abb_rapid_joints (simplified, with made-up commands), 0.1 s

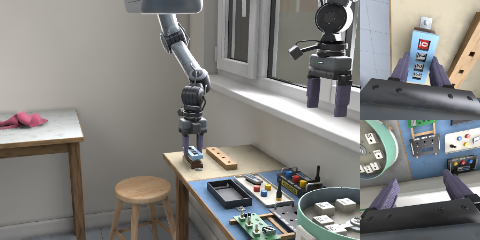R joints 89 89 -109 128 -74 -12 127, 293 -418 325, 0 0 -100, 0 100 0, 94. L joints 27 38 -98 104 -42 -56 43, 150 136 52, 0 -1 -100, 100 -1 0, 42. Torso joints 620. Base. Camera -331 -1217 534, 29 92 -25, 95 -30 0
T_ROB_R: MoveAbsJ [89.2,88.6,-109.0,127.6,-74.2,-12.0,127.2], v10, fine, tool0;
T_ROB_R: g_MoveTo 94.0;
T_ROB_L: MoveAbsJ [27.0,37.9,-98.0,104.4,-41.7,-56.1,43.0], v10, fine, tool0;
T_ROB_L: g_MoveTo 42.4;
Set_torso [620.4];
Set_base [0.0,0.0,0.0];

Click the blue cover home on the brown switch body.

T_ROB_L: MoveAbsJ [27.1,37.7,-98.5,103.8,-40.8,-55.7,42.1], v30, fine, tool0;
T_ROB_L: g_MoveTo 29.6;
Set_base [-0.1,0.0,0.0];
